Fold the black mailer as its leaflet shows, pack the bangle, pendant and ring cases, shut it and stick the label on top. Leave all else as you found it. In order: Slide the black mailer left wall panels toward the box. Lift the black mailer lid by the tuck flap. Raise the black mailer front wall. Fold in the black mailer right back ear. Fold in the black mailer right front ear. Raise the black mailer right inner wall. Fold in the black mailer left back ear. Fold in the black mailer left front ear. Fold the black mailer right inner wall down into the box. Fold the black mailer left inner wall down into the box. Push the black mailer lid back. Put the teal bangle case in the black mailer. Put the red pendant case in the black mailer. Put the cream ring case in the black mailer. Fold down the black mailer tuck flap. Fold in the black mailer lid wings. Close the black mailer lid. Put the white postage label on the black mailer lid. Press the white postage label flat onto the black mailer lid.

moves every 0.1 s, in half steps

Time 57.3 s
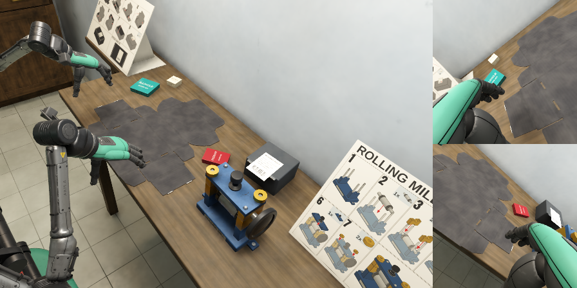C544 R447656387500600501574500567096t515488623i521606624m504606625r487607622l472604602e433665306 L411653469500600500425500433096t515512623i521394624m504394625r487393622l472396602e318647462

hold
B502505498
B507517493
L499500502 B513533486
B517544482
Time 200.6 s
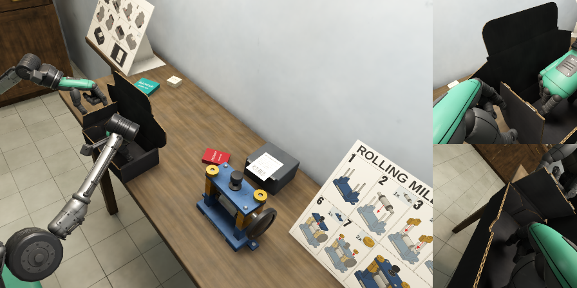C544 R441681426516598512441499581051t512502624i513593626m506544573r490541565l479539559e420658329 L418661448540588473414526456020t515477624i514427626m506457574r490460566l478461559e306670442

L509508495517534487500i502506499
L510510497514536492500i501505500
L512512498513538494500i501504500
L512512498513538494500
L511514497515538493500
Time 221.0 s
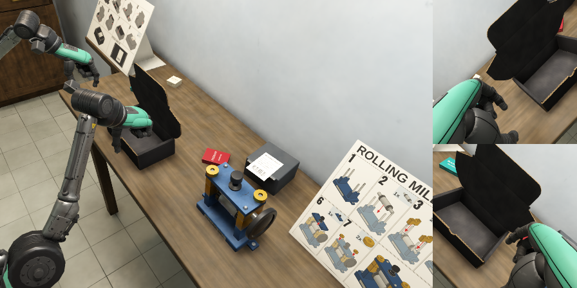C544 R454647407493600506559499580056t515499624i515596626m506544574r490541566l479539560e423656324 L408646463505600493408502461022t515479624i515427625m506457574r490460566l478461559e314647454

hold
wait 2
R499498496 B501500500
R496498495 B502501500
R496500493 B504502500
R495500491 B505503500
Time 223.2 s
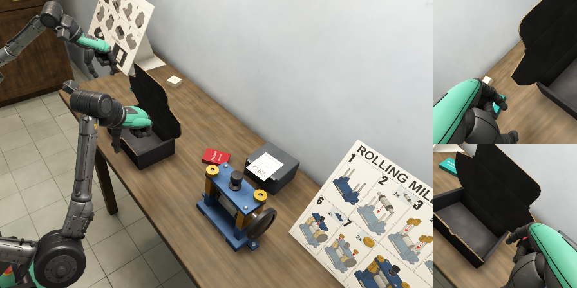C544 R454647407494600507559498580056t515499624i515596626m506544574r490541566l479539560e431663330 L418646483505600493408502461022t515479624i515427625m506457574r490460566l478461559e323647474

R483498465 B516508500
R484500467 B516507500
R485500471 B515507500
R487500470 B515507500
R485498471 B514507500
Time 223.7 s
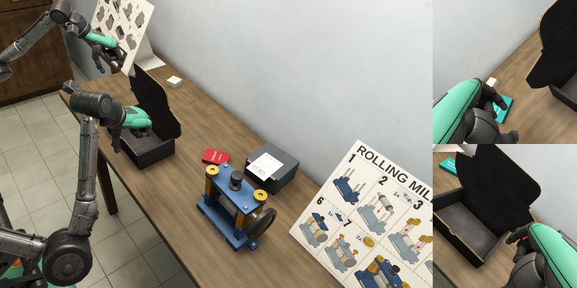C544 R454647407493600507559499580056t515499624i515596626m506544574r490541566l479539560e433666332 L422646490505600493408502461022t515479624i515427625m506457574r490460566l478461559e327647482

R486498473 B513507500
R488500474 B512506500
R489498476 B512505500
R490500480 B511505500
R492500481 B509505500
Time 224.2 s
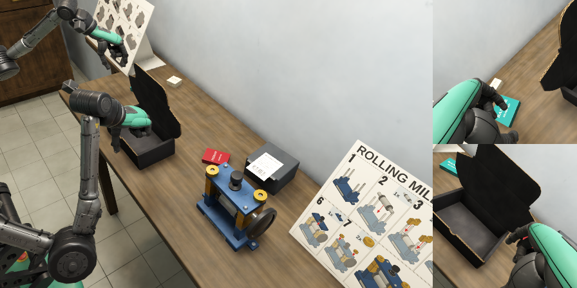C544 R454647407494600507559499581056t515499624i515596626m506544574r490541566l479539560e435667335 L424646496505600493408502461022t515479624i515427625m506457574r490460566l478461559e330647488

R491500484 B508504500
R492498486 B506503500
R494498487 B505502500
R497500490 B504502500
hold
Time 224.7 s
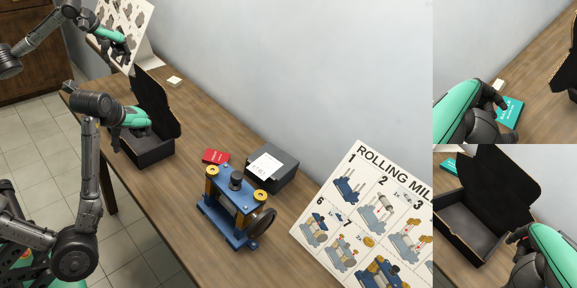C544 R454647407493600506559499581056t515499624i515596626m506544574r490541566l479539560e435668336 L426646500505600493408502461022t515479624i515427625m506457574r490460566l478461559e331647491

hold
hold
hold
R499498498
hold
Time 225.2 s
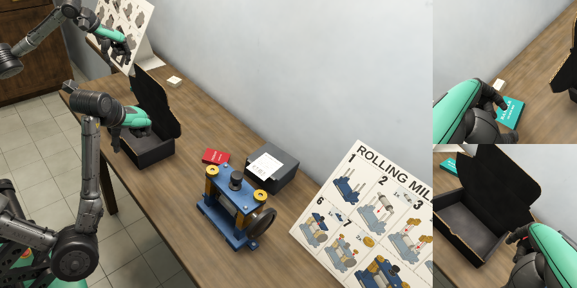C544 R454647407493600506559499581056t515499624i515596626m506544574r490541566l479539560e435668336 L426646500505600493408502461022t515479624i515427625m506457574r490460566l478461559e331647491

hold
Lt500501501i500499501m500500501
Lt500508502i501490502m500499511
R500500500 Lt500519501i502480501m499487533
Lt500527499i505474499m498458547
